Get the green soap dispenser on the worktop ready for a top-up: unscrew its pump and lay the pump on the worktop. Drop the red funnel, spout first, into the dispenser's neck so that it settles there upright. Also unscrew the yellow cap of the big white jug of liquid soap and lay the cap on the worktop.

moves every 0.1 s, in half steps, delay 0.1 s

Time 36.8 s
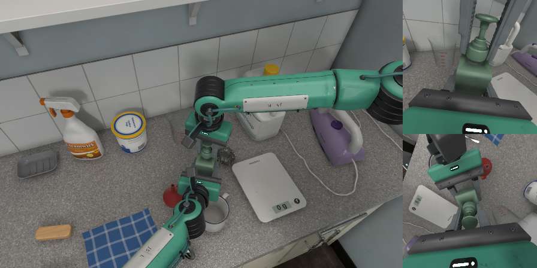C551 R510658361500600501404500527033e601588348 L509675364520530593598499479051e449638236

R502494494499432502500
R502492494499474502500
R502492494
hold
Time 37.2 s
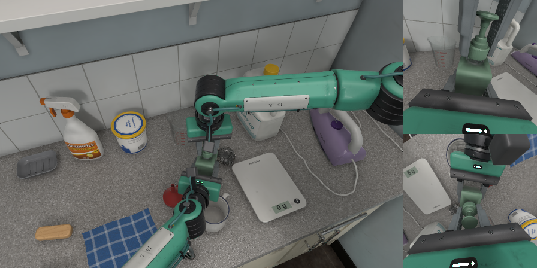C551 R510658361500600501401500486033e601589348 L510675364520530593598500479051e449638236

hold
R502488494
R502478494
R502454494
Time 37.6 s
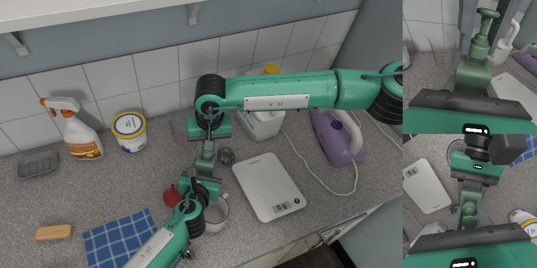C551 R510656361500600500401500486033e601588348 L510675364520530593598500479051e449638236

R504430495
R504406498
R503398500
R499410502499506502500
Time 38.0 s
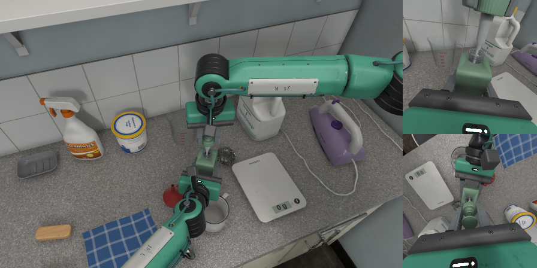C551 R509639361499600500401499487033e602579347 L510676364520531593598500479051e449637237

R496438505498514506500 L501496498
R490486510496532515500 L497498500
R484528518495550524500 L489498504500498500500
R480558520489564532500 L466498512499492502500
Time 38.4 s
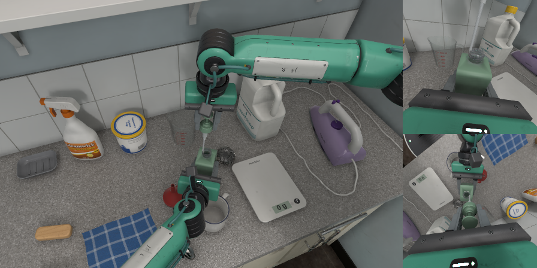C551 R507633363490600498401491509033e605578348 L508677364519532593598499480051e449637237

R475572524487574535500e537550525 L445486524503488502500
R473586523483576537500e532558524 L425474531506484505500
R476600519476574532500 L412460534508482506500
R478610513467570528500 L403452533510480507500
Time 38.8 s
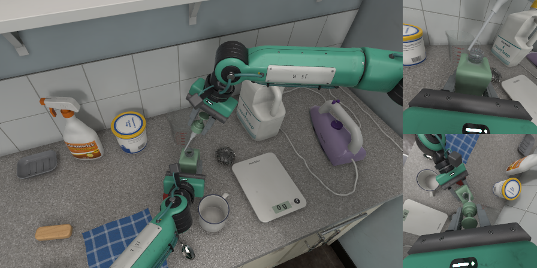C551 R501642370461592499426469560034e615585354 L491681368508535593600496493051e448636236

R475614504458566526500 L405452531508482509500
R477618501453560520500 L401456526507482510500
R474606501450554517500 L396472515501482508500
R475572517455554527500 L388494497500478503500
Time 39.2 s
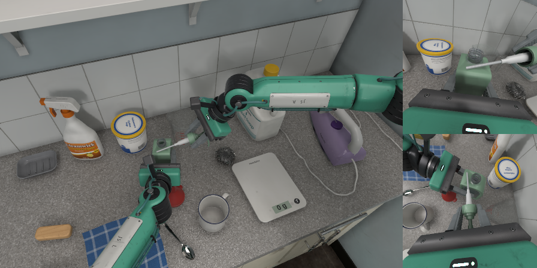C551 R496662373441581495468483593033e618603356 L470676373494532594600500506051e446633235

R485568516463546527500 L391496486502478501500
R494570511476532519500 L397496478502478501500
R501568506487518510500 L401498472500478500500
R503556500 L403504466500478500500
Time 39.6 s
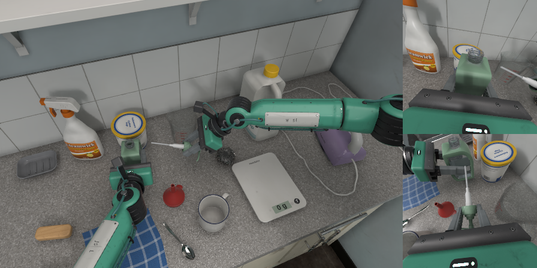C551 R493676375430572495492499600033e620615354 L450676370481532593598500520051e445632231

R503538500 L405510460502480501500
R501516498 L412518454503482500500
L417522451503486500500
L431530456502490501500
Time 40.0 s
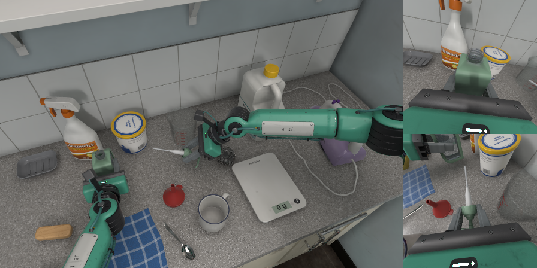C551 R493683376430571496494500600033e619621352 L430679362469531590594499533051e444632224

L443536463
L468540476
L485536486
L496526495
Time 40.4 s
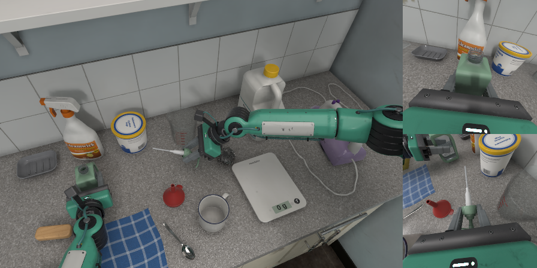C551 R493683376430571496494500600033e619621352 L419689355466531589593500536051e447638219

L500510497
hold
hold
hold
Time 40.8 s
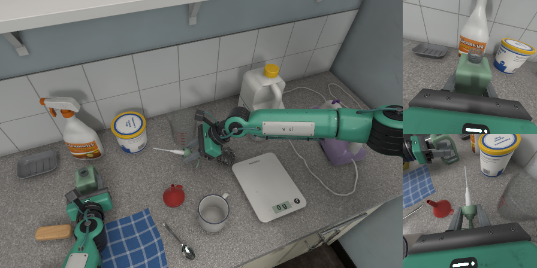C551 R493683376430571496494500600033e619621352 L419690355466530589593501536051e447640219

R508506496499500494500 L502504497498500499537
R515516496501500486500
R524532495502500474500 L504502495
R530542493503500465500 L507492490
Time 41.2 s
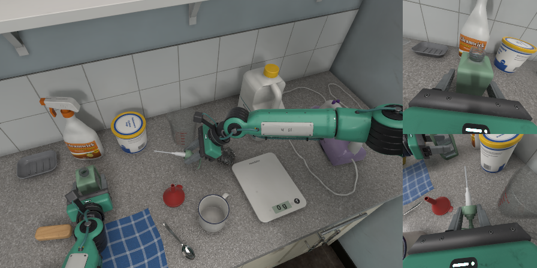C551 R494686375435576496494500600033e618620352 L418691354466531589593500536083e447639219

R536548492503500462500 L513484472
R534544491503500465500 L522476454
R526538495502500474500 L528468436
R515528496501500486500 L533464425
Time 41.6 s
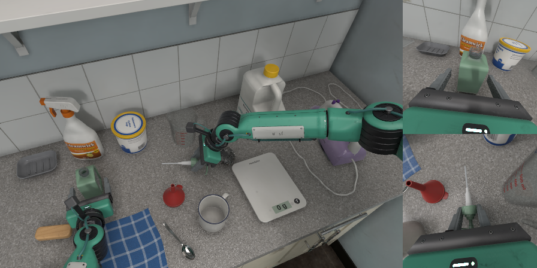C551 R500696374456590497493500600033e611617350 L421687348466531589593500536088e446636213

R508518496 L542466427503506500500
R505510496501500498519 L556468435503512500500
L579472451504524501500
L597476467507536500500
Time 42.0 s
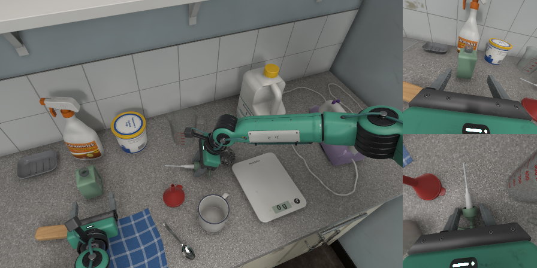C551 R502700373460592497493500600052e608619348 L433680332473529592596500528088e444626196

R503498500 L609484481510544500500
L614488490511546498500e544576458
R503490500 L609500501510544500500e580638462
R503480500 L598510506509540502500e611672475
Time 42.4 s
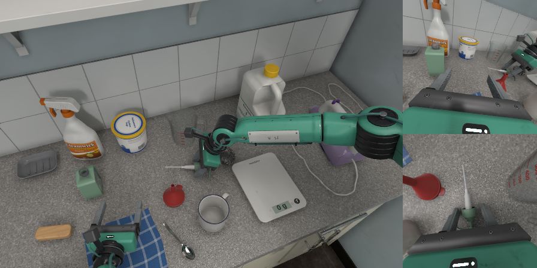C551 R502700374460592497493500600052e608619348 L453678330500524597600498500088e448632190

R504466498 L596514511512538501500e618666503
R504448498 L600518519514538501467e603632529
R503436500 L589514521513534500500e571586538
R501432498 L565510516508522499500
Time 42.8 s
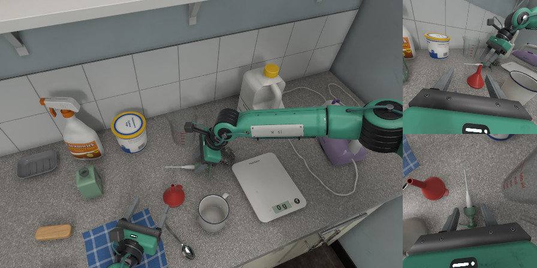C551 R502690374460591498493500600052e610612351 L475683334529516594595499470056e472666190

R502444497 L538504509504512501500
R502460497
R503476500
R503488500
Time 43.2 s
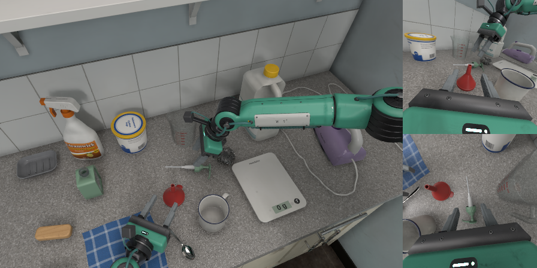C551 R502682373460591497493500600052e611608352 L480684335534514593594500465055e475669192

hold
hold
L503498500500500500497
L505502506
L509504514
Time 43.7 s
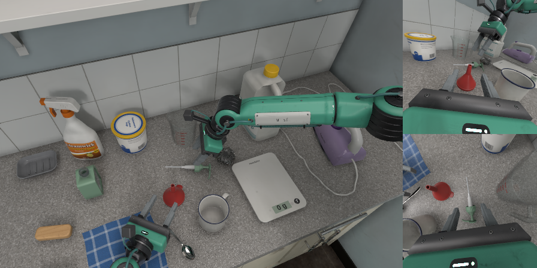C551 R502681374460591497493500600052e611607352 L480684335534514593594500465055e475669192

L515510531
L518514543
L519516549500500500497
L518514546
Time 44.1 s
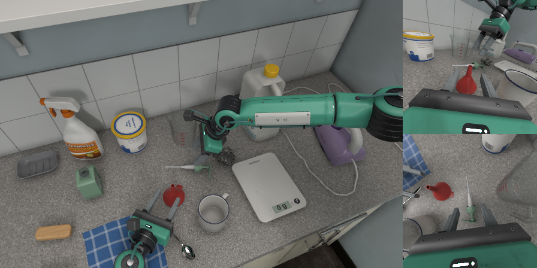C551 R502681374460591497493500600052e611607352 L482687343535514593594500465049e476672201

R504498498 L517512535500500500497
L512508524
L506502509499500502497
hold
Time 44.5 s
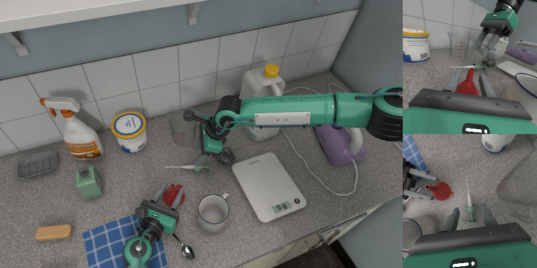C551 R502681374460591497493500600052e611607352 L485689350535514593594500465043e477674206

L502498497500500500497
hold
L503498500500500500497
hold
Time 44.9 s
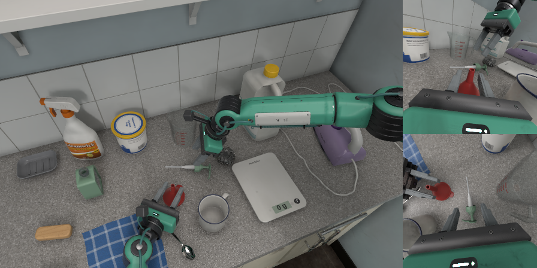C551 R502681374460591497493500600052e611607352 L485690349535514593594500465040e477674206

L503498500500500500497
hold
L504498498500500500497
hold
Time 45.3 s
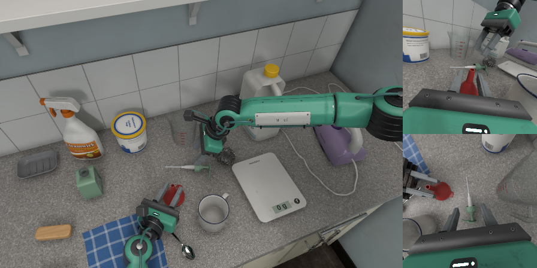C551 R502681374460591497493500600052e611607352 L485690350535514593594500465031e477674206

L501496498500500500497
L501496498
L503498500500500500497
hold
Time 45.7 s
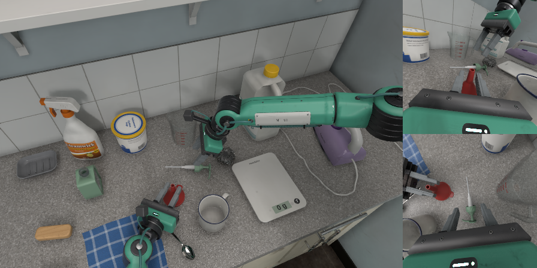C551 R502681374460591497493500600052e611607352 L485689350535514593594500465028e477674206

L503498500500500500497
hold
L501496498502500501497
hold
